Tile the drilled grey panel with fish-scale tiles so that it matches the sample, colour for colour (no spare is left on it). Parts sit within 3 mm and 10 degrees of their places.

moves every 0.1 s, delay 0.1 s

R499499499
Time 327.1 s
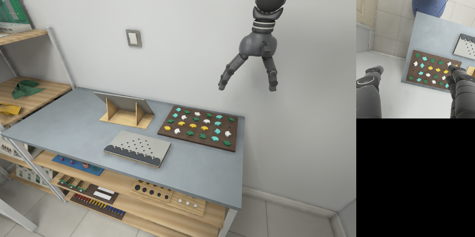C538 R564572391500600500401500513152t500408677i515590678m485590678e631467305

B500500506
B500500520
B500500537
B500500552
B500500560
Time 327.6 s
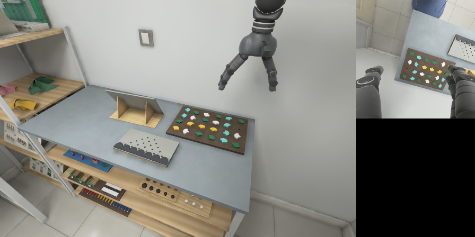C538 R564573391500600500401500513152t500408677i515590678m485590678e633467303

B500500560
B500500552
B500500538
B500500520
hold
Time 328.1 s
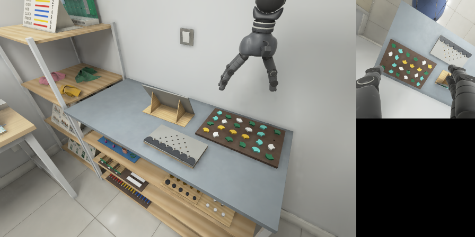C539 R564573390500600500401500513152t500408677i515590678m485590678e632467305

hold
hold
hold
hold
hold
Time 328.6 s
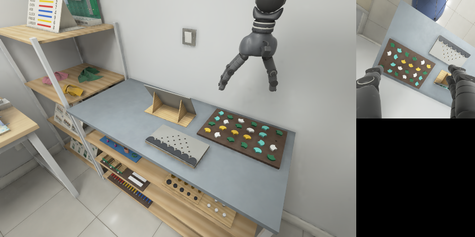C538 R564573391500600500401500513152t500408677i515590678m485590678e631467305

hold
hold
hold
hold
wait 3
R500499504500494500500t500507500i500494500m500494500
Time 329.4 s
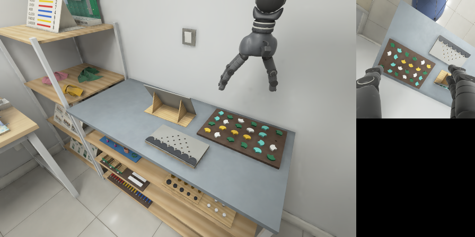C538 R564573391500600500401500513152t500408677i515590678m485590678e631467305

R502500512500486500500t500512500i500488500m500488500
R504502522500475500500t500511500i500489500m500489500
R505503531500466500500t500509499i500490499m500490499e481498514
R506504536501461500500t500507499i500489499m500489499e476496516
R506504538501458500500t500506500i500489500m500489500e473497517
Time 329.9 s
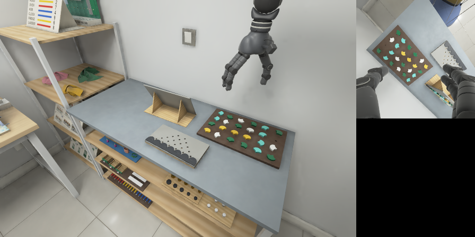C538 R567574402499600499404499472129t500423677i515575678m485575678e626466309

R508504537501457500500t500506500i500488500m500488500e472499518
R508503537502459499500t500507500i500487500m500487500e473502518
R506502532502465499500t500508500i500488500m500488500e483510520
R504502524501472500500t500508500i500488500m500488500e494517520
R502501514501483500500t500509500i500488498m500488498e501516515
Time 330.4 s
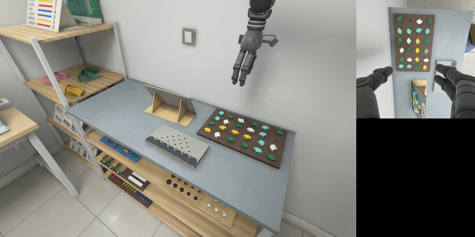C539 R571576421500600499447499415100t500433677i515556678m485556678e613466318

R501500506501493500500t500509500i500488494m500488494e503512509
R499498500501498499500t500510500i500488488m500488488e502507505
Rt500510500i500487485m500487485
R498498499t500510499i500489489m500489489
R499499500500500500500t500512491i500490494m500490494
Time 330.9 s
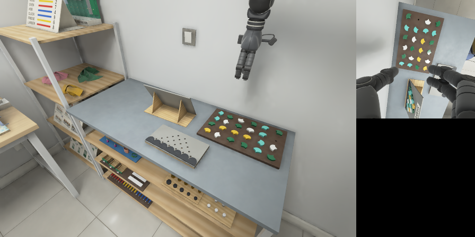C539 R571577424500600500457500410064t500448677i515535664m485535664e613470321

R499499500t500512486i500491498m500491498
Rt500511484i500494499m500494499
Rt500510490i500494500m500494500
Rt500508496i500495500m500495500
R498498498t500507499
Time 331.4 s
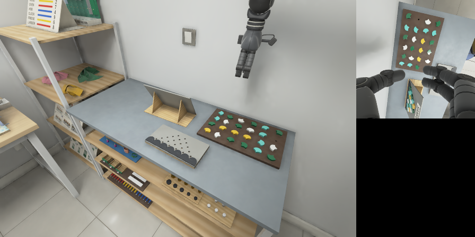C539 R572577424500600500457500410035t500467659i515524660m485524660e613470322

R497497498t500505500
R497497498t500506500
Rt500503499i500499499m500499499
Rt500506498i500496498m500496498
Rt500501500i500499500m500499500
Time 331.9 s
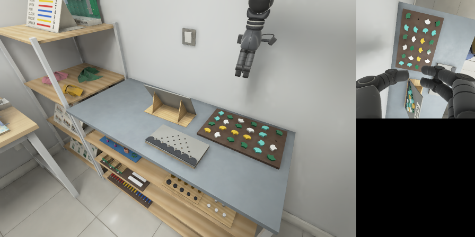C539 R571576423500600500457500410023t500475658i515521660m485521660e613470321

R498499499t500504499i500497499m500497499
R495504500500499500500t500500501i500502501m500502501
R491511501500498500500
R485523503500497500500
R479532504499495500500e500528522
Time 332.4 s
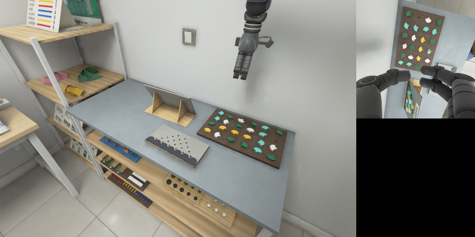C539 R569580424500600500458500409020t500477658i515520660m485520660e612471323

R475539505499494500500e498534527
R474542506499493501500e493530525
R474543505500493501500
R475543504500494500500
R477544504500494500500e492534524
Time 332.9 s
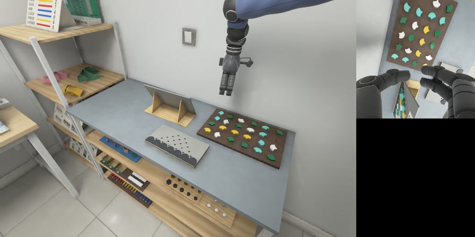C539 R557600427499600498468498405021t500477658i515521660m485521660e609484334

R480545504500493501500e497541524
R486547503500493501500
R490546501500494501500
R492541500500494500500
R494535500500495500500
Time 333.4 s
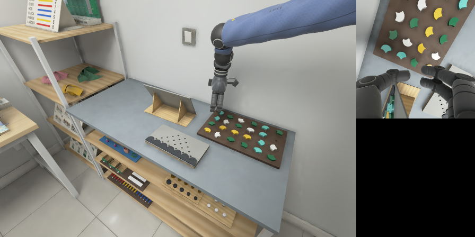C539 R548627429499600496481496402021t500477658i515521660m485521660e606501345

R496526500500496500500
R498517499e501519507
R498508499e505518505
R499503499e505515504
R499500499500499500500e502510503
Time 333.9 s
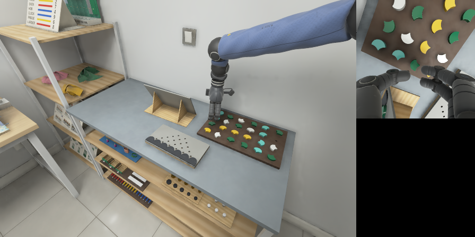C539 R547638430500600496486496401021t500477658i515521660m485521660e606511349

Re499506502
hold
hold
hold
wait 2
R500502500
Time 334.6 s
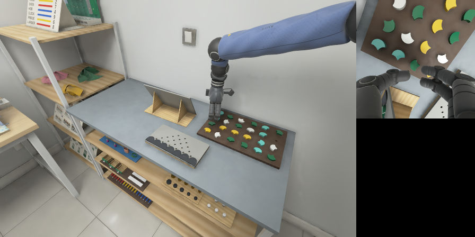C539 R547639430499600496487496401021t500477658i515521660m485521660e606513349

R501506500500501500500
R501512500
R501515501
R500517501
R500516500
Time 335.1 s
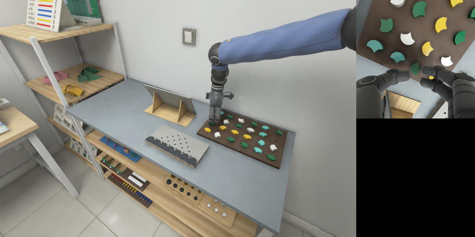C539 R548645430499600495486495401021t500477658i515521660m485521660e607516350

R499514499
R499510499
R499506499
R499504499t500505500i500496500m500496500
R499502499i500495500m500495500
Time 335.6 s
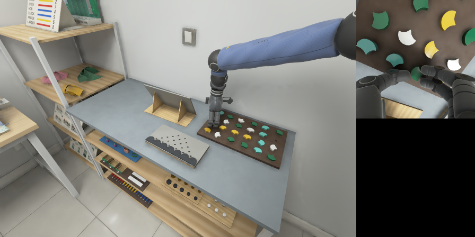C539 R548651430499600495486495401021t500477658i515521660m485521660e606521352

Rt500505500i500495500m500495500
R499499499t500499500i500499500m500499500
Rt500501499i500499499m500499499
Rt500503498i500498498m500497498
Rt500504498i500497498m500496498
hold
Rt500504498i500496498
R499497499
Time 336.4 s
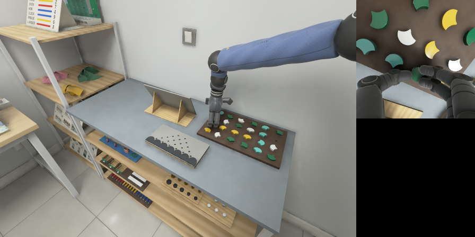C539 R548652430499600496486495401014t500481658i515517660m485518660e607521352

R499493499
R499489499
R499486499
R497487496500501500500e498493499
R492488491500502500500
